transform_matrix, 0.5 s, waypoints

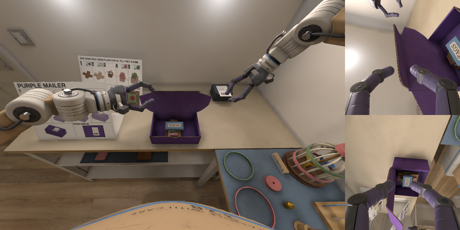R 495 -252 1041, 4 46 -89, -100 -1 -5, 26, tips 0 -22 146, 0 21 147. L 449 84 1078, 53 -79 -29, -35 10 -93, 27, tips 0 21 146, 0 -22 146. Base. Head 0 49. Camera 100 0 1365, 66 0 -75, 0 -100 0
right matrix: 0.034 -0.999 0.042 0.495 -0.890 -0.011 0.456 -0.252 -0.455 -0.053 -0.889 1.041; gripper: 0.026; thumb: 0.000 -0.022 0.146; index: 0.000 0.021 0.147
left matrix: -0.769 -0.353 0.532 0.449 -0.598 0.104 -0.795 0.084 0.226 -0.930 -0.291 1.078; gripper: 0.027; thumb: 0.000 0.021 0.146; index: 0.000 -0.022 0.146
base: 0.000 0.000 0.000
head: 0.000 0.851

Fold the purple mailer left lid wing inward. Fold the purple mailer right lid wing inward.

right matrix: 0.034 -0.999 0.042 0.495 -0.890 -0.011 0.456 -0.251 -0.455 -0.053 -0.889 1.041; gripper: 0.025
left matrix: -0.956 0.066 0.287 0.473 -0.235 0.418 -0.878 0.148 -0.178 -0.906 -0.384 1.090; thumb: 0.000 0.022 0.146; index: 0.000 -0.021 0.147
